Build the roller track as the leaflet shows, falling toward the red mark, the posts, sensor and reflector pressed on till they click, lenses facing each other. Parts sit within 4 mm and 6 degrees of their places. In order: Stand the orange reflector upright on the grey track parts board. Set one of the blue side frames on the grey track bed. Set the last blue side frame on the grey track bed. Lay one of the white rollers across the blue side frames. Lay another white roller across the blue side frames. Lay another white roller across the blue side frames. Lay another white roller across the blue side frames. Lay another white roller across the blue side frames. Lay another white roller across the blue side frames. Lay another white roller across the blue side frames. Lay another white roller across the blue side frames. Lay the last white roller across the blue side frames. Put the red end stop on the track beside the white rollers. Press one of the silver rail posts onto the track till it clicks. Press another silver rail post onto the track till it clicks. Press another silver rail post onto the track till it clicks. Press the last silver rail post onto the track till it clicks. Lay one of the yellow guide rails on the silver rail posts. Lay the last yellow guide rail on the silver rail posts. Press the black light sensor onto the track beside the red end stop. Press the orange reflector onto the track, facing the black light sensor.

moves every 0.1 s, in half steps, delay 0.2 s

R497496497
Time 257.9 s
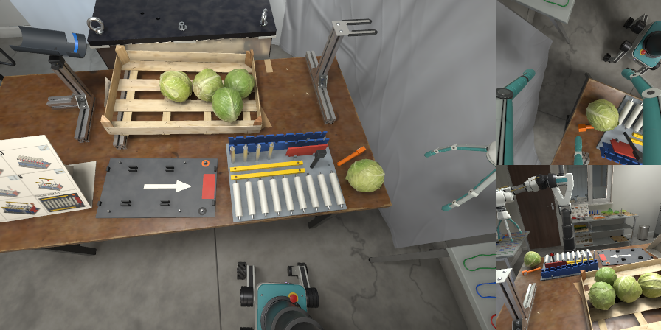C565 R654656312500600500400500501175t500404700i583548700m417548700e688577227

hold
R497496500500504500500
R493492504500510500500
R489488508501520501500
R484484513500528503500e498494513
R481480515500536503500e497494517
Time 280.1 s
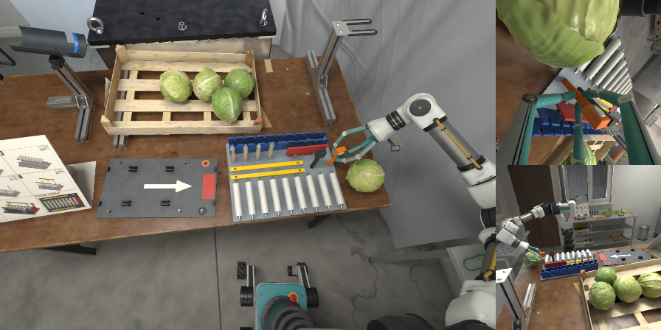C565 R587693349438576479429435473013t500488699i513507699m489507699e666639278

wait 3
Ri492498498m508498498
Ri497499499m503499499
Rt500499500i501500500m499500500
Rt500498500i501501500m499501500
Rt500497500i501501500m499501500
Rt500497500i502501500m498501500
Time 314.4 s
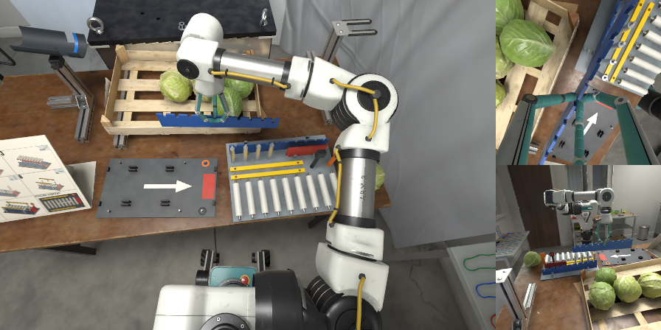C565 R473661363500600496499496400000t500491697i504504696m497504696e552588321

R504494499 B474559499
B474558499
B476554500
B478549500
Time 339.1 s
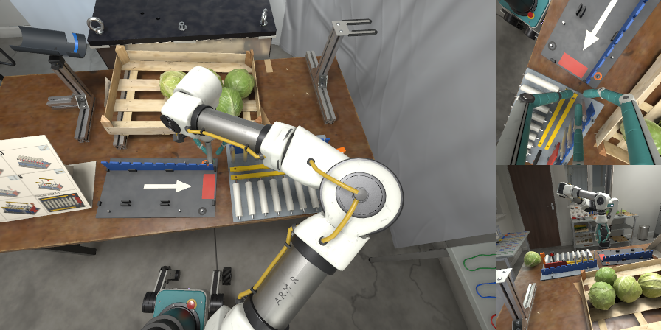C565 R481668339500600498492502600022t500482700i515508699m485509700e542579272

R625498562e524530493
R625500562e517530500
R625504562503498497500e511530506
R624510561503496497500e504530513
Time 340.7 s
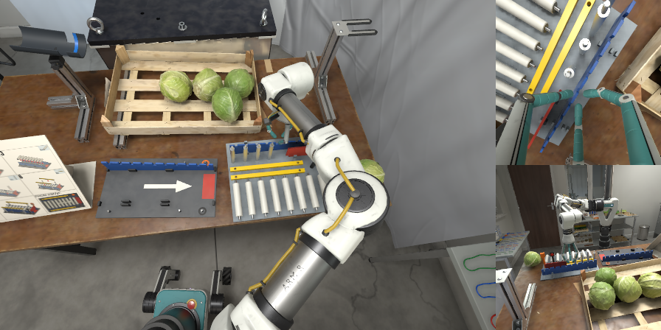C565 R533688365500600499487501599022t500482700i515508699m485509700e547597275

R496530499
R496544499
R496548499503500500500t500503500i498499500m502499500
R496544499t500506498i493496498m507496498
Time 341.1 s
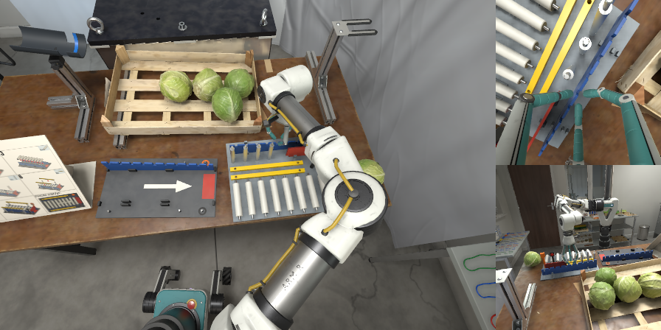C565 R533692365500600499487501599022t500482700i515508699m485509700e547598276

R497534497t500502500i499499500m502499500
R497520497
R497508497i502501501
hold
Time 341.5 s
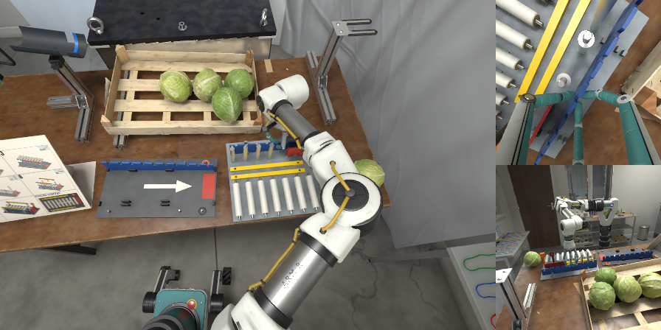C565 R533699366500600500487500599014t500486699i512506699m489507699e548602276

Rt500503500i498499500m502499500
Rt500505500i496498500m504497500
Rt500505500i496498500
Rt500505498i494497498m506497498
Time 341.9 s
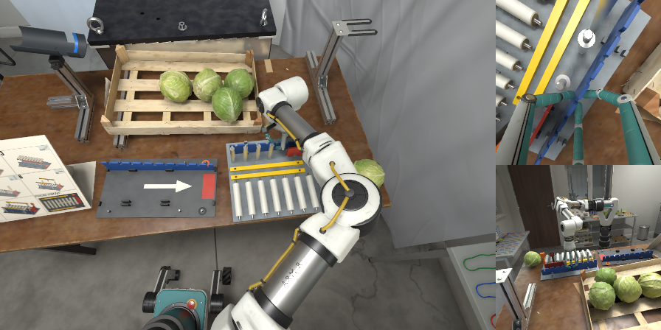C565 R533700365500600501487499599013t500487700i512506699m489507699e548602276

Rt500512495i485491493m515491493
Rt500519492i479487489m522486489
Rt500521491i480485489m520485489
Rt500531485i469479481m531478480
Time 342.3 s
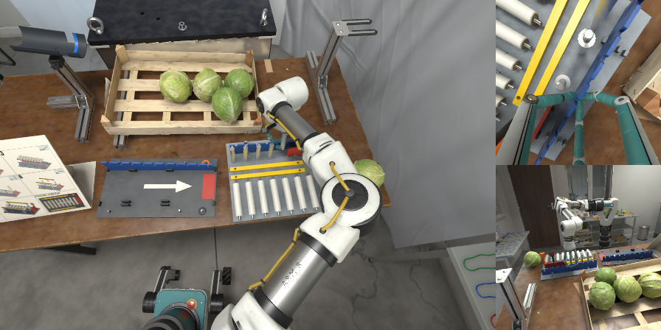C565 R533700365500600501487499599001t500491699i505504697m496504697e548602276

Rt500533484i467477480m533477479
Rt500533484i467476479m533476478
Rm533475478
Ri465477477
hold
Rm536477476
Rm536477477
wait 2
R499492499e491498508
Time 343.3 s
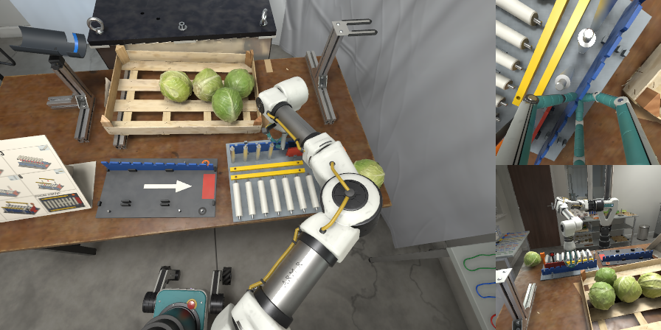C565 R533700365500600501487499599000t500492698i503505697m496505697e548602276

hold
hold
hold
hold
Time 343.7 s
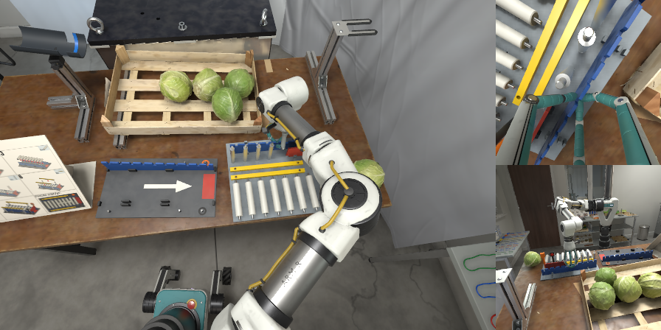C565 R533700366500600500487500599000t500492698i503505697m497505697e547602277

R497480497
R497466497
R497456497
R497452497
R497454497
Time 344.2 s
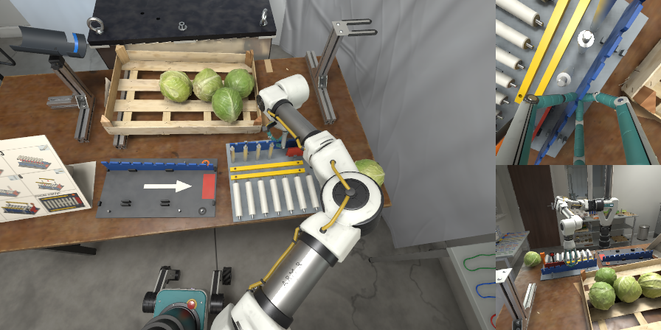C565 R533697366500600501487499599000t500492698i503505697m497505697e547601276

R497458497
R497468497
hold
hold
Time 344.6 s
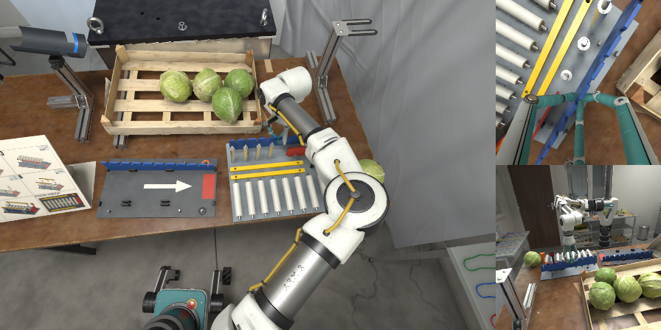C565 R533691366500600501487499599000t500492698i503505697m497505697e548598275

hold
hold
hold
hold
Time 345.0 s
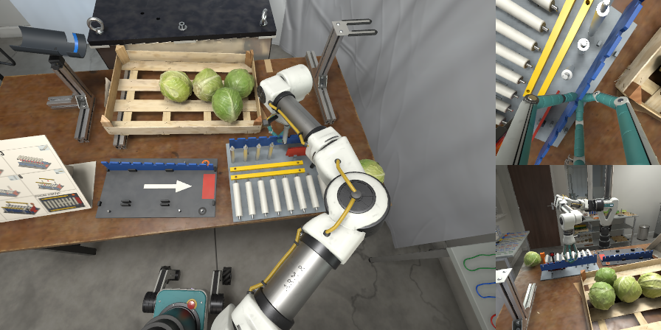C565 R533690366500600501487499599000t500492698i503505697m497505697e548598275

R499496496
hold
hold
hold
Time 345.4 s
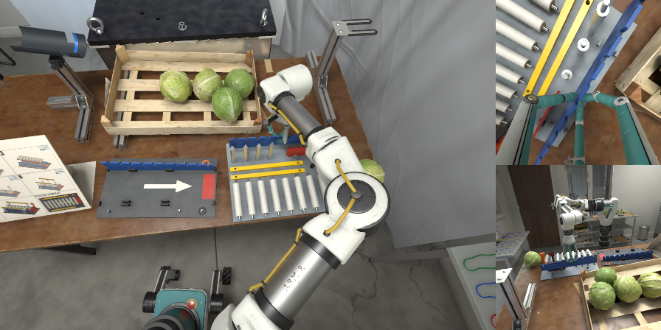C565 R533690366500600501487499599000t500492698i503505697m497505697e548598275

R497474497
R497448497
R496414499e492470500
R493390496e487456496
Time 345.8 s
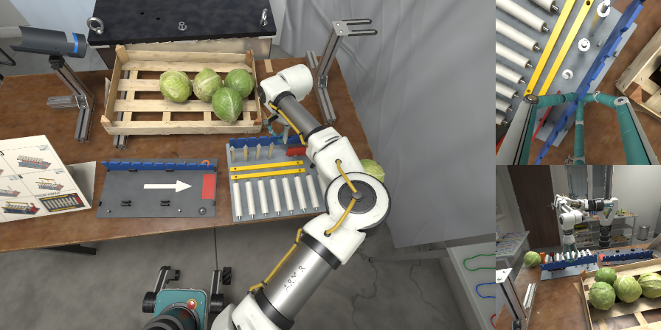C565 R533689366500600501487499599000t500492698i503505697m497505697e548598275

R475382486
R452388474
R425406461500502500500
R404426448e496458484
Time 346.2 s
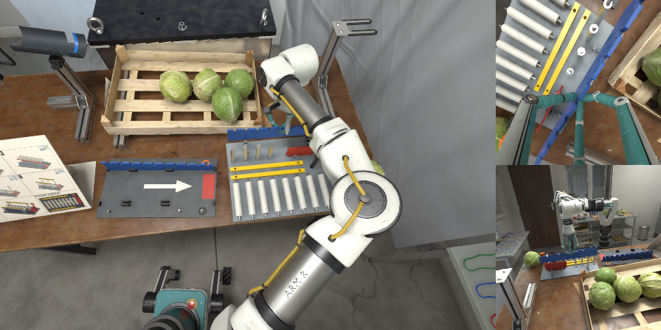C565 R530669364500600501487499599000t500492698i503505697m497505697e547589272

R389448441499504499500e495464486
R381464438e490468493
R376478436497504500500e490474493
R376486436e487478498
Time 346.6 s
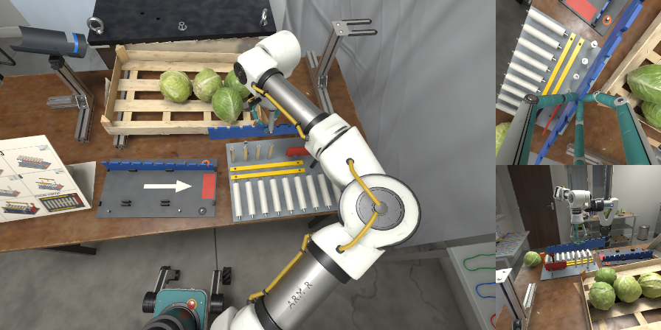C565 R515660357501600501489499599000t500492698i503505697m497505697e547583269

R376492433499504501500e483478503
R376494433e476474507
R376496433
R378496435500502500500
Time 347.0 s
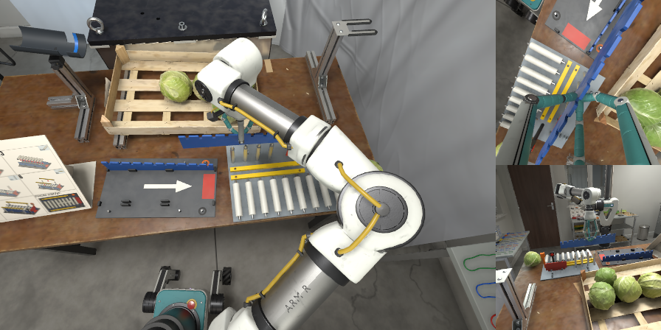C565 R494659346501600500491500600000t500492698i503505697m497505697e545578269

R378496435500504500500
R378496435e455472519
R376496433e447470521
R376494433500502500500e442468521
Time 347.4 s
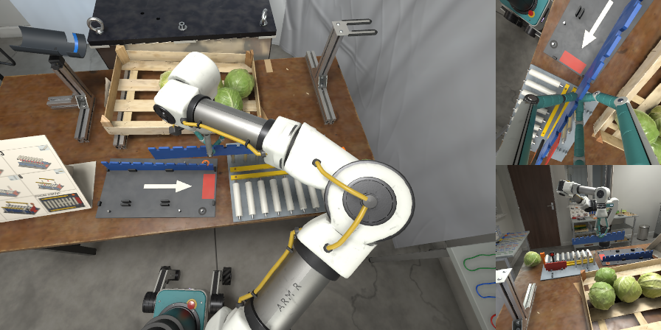C565 R474659335501600501493499600000t500492698i504505697m497505697e539573271

R376496433499504501500e436472523
R378498435e432474525
R378508435e428478526
R381518438500502500500
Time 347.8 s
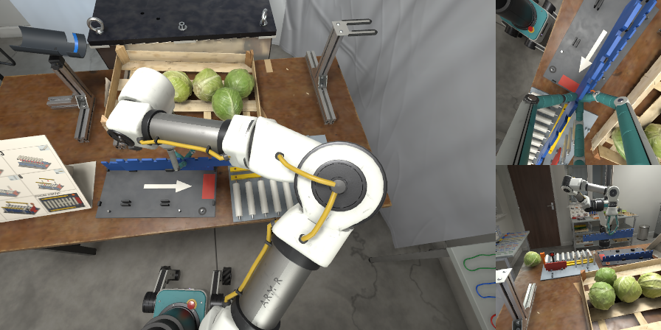C565 R453659324501600500494500600000t500492698i504505697m497505697e528567274

R385538439500504500500
R395556444
R410578451e423516539
R426596458501502501500e430526540
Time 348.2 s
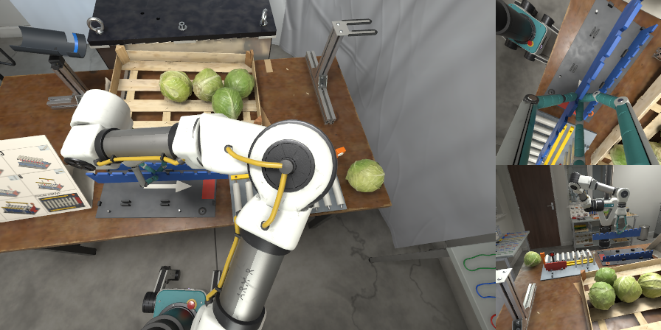C565 R432663314502600500496500600000t500492698i504505697m497505697e514563279

R447608468e439536540
R465610478500502503500e451546539
R482594487499502501500e466540531
R490570493e479536524
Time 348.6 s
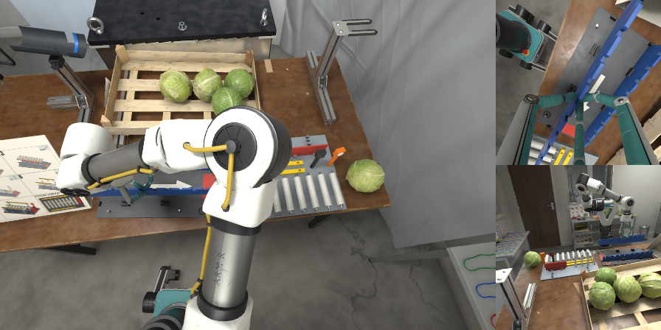C565 R421680308502600501498499600000t500492698i503505697m497505697e501567286

R496538496
hold
R499502499
hold
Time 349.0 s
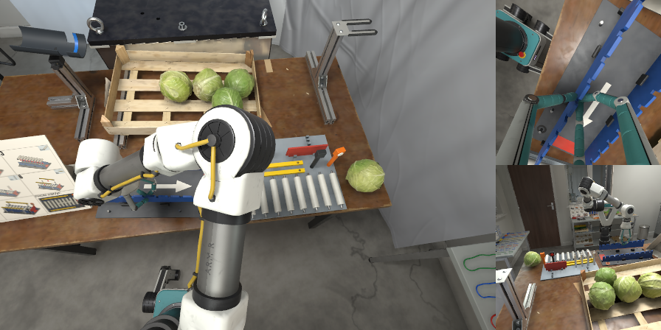C565 R419693307501600500498500600000t500492698i503505697m497505697e496573291

hold
hold
hold
hold
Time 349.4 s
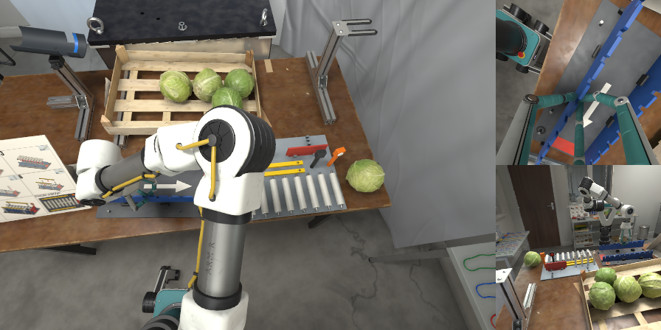C565 R419693307501600500498500600000t500492698i503505697m497505697e496573291

hold
R499498499
hold
hold
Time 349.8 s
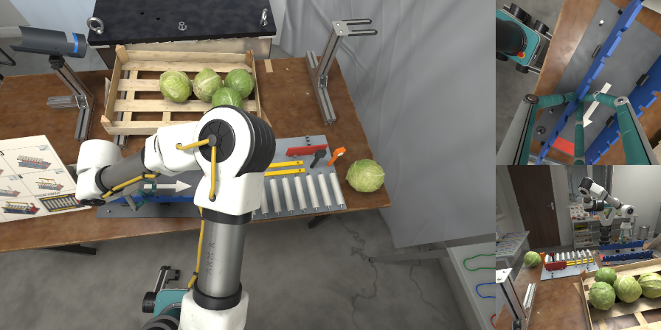C565 R419693307501600500498500600000t500492698i503505697m497505697e496573291

hold
R497498497504502499500
R496504496
R496512496
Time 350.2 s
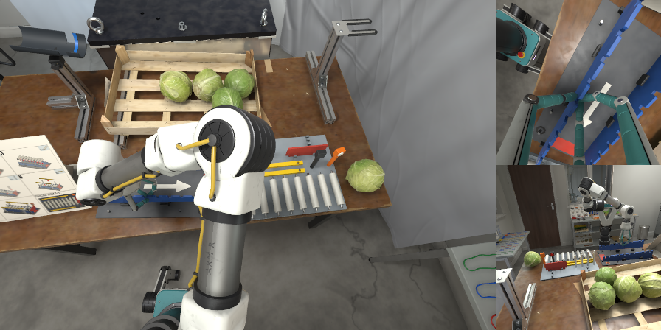C565 R419693307501600500498500600000t500492698i503505697m497505697e496573291

R499520496501500499500
R499524499
R499524499
R499522499
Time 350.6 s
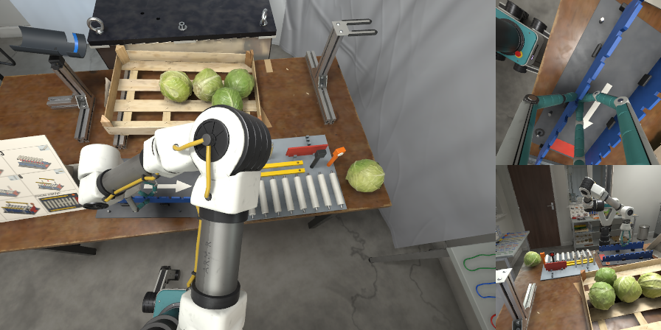C565 R419697307502600502499498600000t500492698i503505697m497505697e494574292

R499520499
R499512499
hold
hold
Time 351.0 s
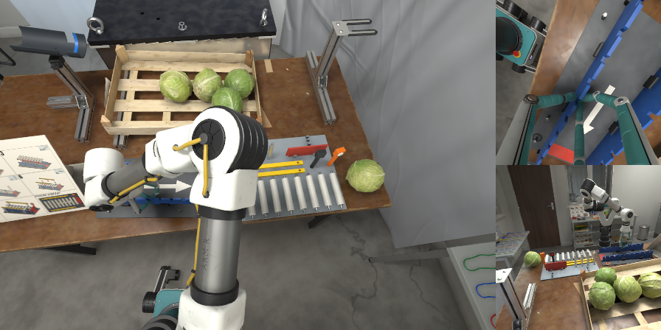C565 R419701307502600502499498600000t500492698i503505697m497505697e493577293

hold
R497500497t500524489i473482484m528482484
Rt500508497i490494496m510494496
Rt500499500i501500500m499500500
R499498499t500499500i501501500m499501500
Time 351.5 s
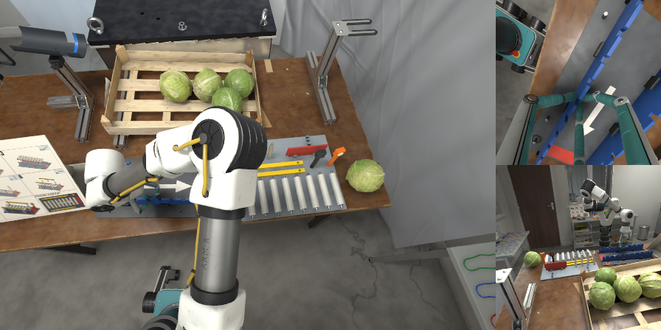C565 R419701307502600502499498600001t500492698i504505697m496505697e493577293

Rt500499500i501501500m499501500
Rt500499500i501500500m499500500
Rt500499500i501500500
hold
R499496499
R497478497
R500456497t500499500i501501500m498501500e510478487
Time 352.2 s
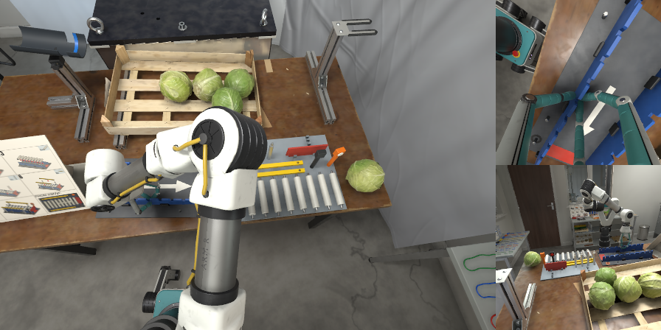C565 R419701307502600502499498600007t500488698i506506698m494506698e493577293

R503428497500504500500t500491501i509504501m490504501e521460476
R513410499500510500500t500485501i515507501m484507501
R534414500500522500500t500486501i516507501m485507501
R558428502500534500500t500492500m491505500
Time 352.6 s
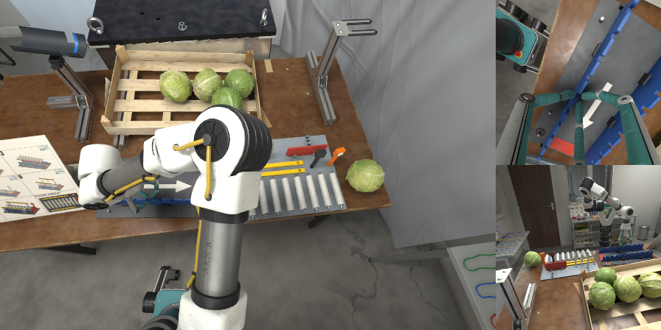C565 R420691307502600502501498600026t500478699i515510698m484510699e496571290

R578448502500544500500i505502501m496502500
R591462501500546500500e580476459
R595474503500548500500e578480457
R598482503499548499500m499500500e580484456
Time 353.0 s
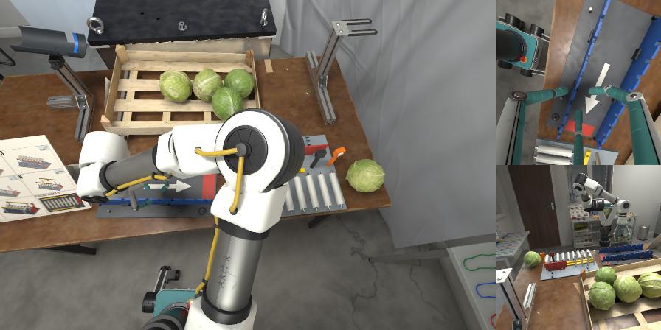C565 R429682307501600502520498598046t500471699i525515699m475515699e505566285

R598488503497548500500e578492457
R598492503499546499500
R598494503500546500500
R598498503500546500500e587520457
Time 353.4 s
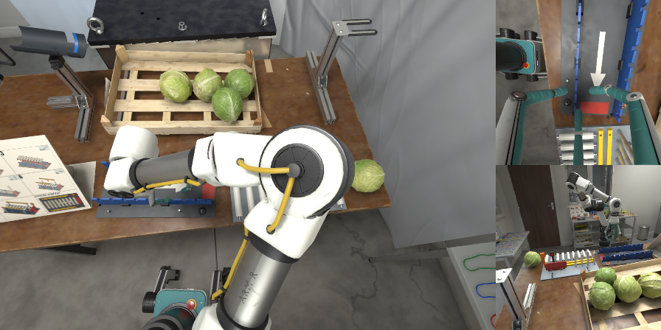C565 R447679308501600501547499588046t500471699i526515700m474515699e518563277

R598498503500546500500e601544460
R599502501500546500500e608568462
R599506501500548500500e611582459
R598510503500548500500e607594457
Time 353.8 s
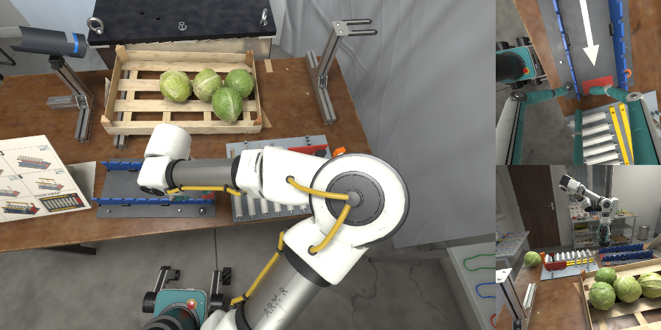C565 R466679309500600500571500570046t500471699i526515700m474515699e538568267

R596516504501546499500e595592454
R595526503500546497500e584590454
R589538502500546497500e571586456
R579550501500546500500
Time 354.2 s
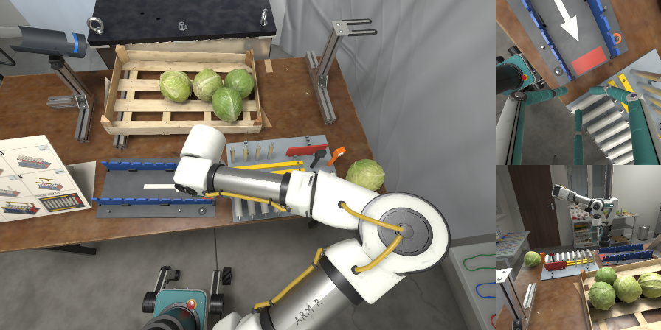C565 R483682310500600500588500548046t500471699i526515700m474515699e555583260

R565564501500546500500e547578468
R548570501501542499500e534566478
R530568499501532499500e521556490
R514558497501522499500e514546497
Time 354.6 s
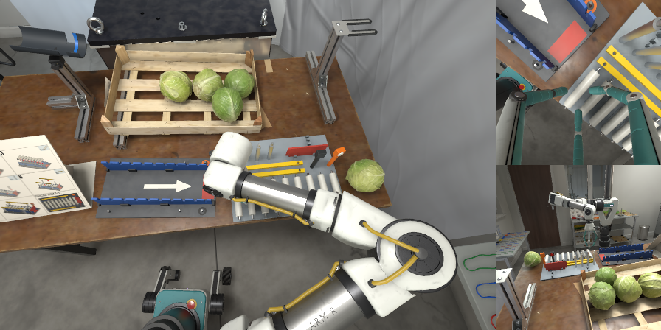C565 R494690310500600499597501525046t500471699i526515700m474515699e562593255

R504534499e509532497
hold
hold
hold
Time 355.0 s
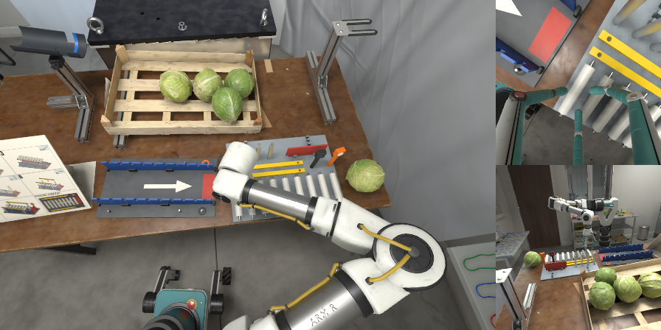C565 R497699310500600500599500513046t500471699i526515700m474515699e565601254

hold
R496518499
R496536499
R496546499e501530507
R497542500e506538503
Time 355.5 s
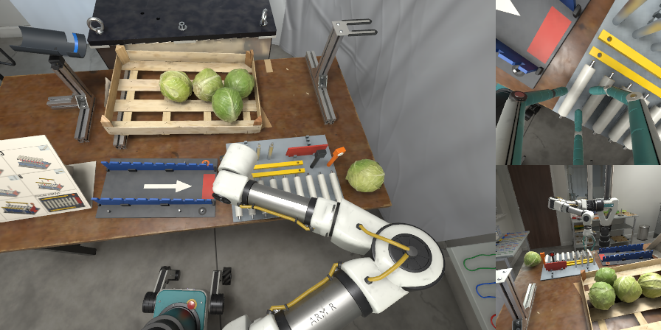C565 R497702310500600500599500513046t500471699i526515700m474515699e565603255

R499528499
hold
hold
Rt500502500i498498500m502499500
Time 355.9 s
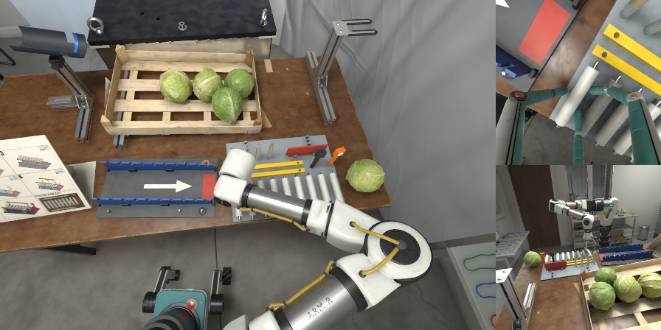C565 R497708310500600500599500513046t500471699i526515700m474515699e565607256

Rt500508500i493496500m507496500
Rt500511500i490494500m510494500
Rt500504499i494496498m505497499
Rt500513495i481489493m517490494
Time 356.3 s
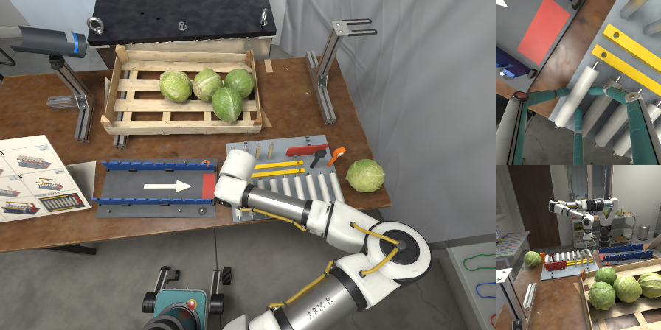C565 R497708311500600500599500513037t500476699i522513700m479512699e565608256

Rt500526489i468481484m531481485
Rt500533486i462477480m537477480
Ri474480485m527478484
R503492500t500522491i481494491m521492489
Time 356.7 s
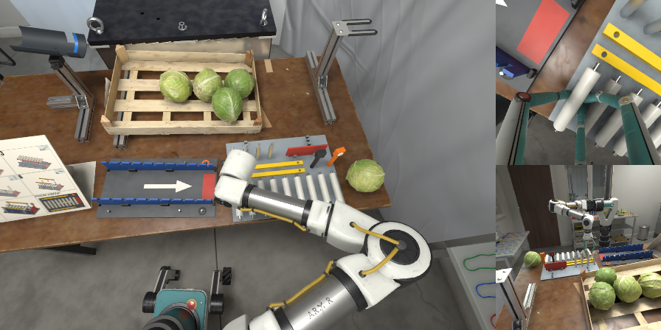C565 R497708310500600500599500513003t500484696i503500692m496502693e565608256

R506480500t500517494i486498495m516495493
R506464500t500513496i490501497m511498496
R500450500t500509499i492500500m508497498
R497442500t500501502i501504504m499502502
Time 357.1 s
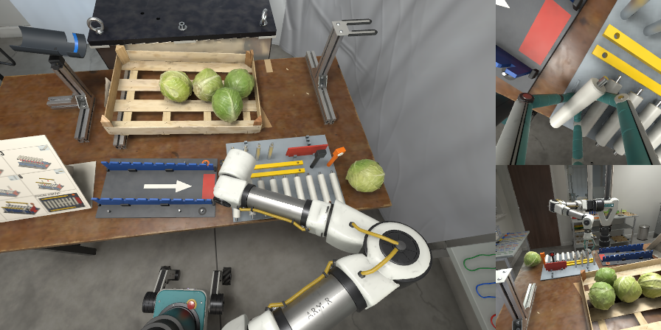C565 R497706310500600500599500513000t500491694i503498692m496501693e566607255

R496444499t500500502i502504504m499502502
R497452497m500500501
R497468497t500501501m500500501
Rt500500501i500501501
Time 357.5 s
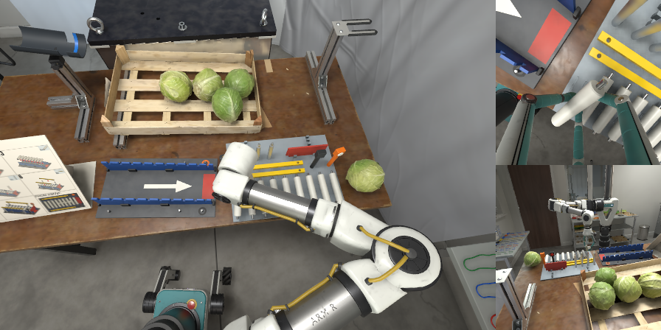C565 R497698311500600500599500513002t500491697i505502696m494504696e566605254

Ri501501501m499500501
Ri501501501
Ri501501501m499500501
Rt500499501i502501501m499500501
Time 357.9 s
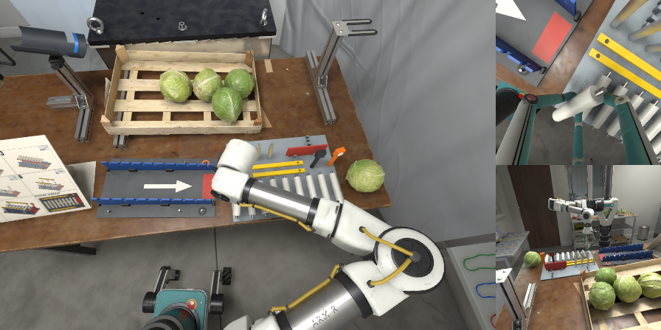C565 R497696310500600500599500513004t500490698i506503697m493505698e566604253

R499502499t500493501i507504501m494503501
R501512499t500492501i508505501m493504501
R503520497m494503501
R503522497i503502501
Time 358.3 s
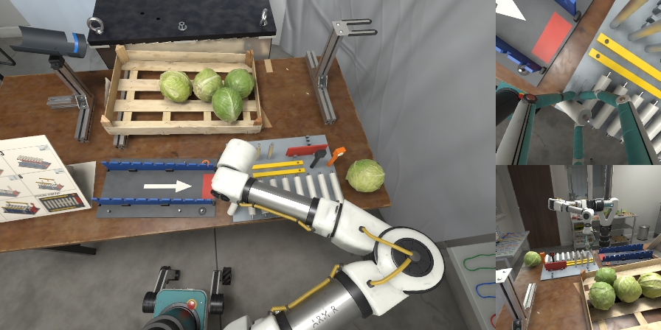C565 R497696311500600500599500513017t500484699i512507699m487508699e566604253

R503522497
R503522497
R503522497
R503522497e503506497
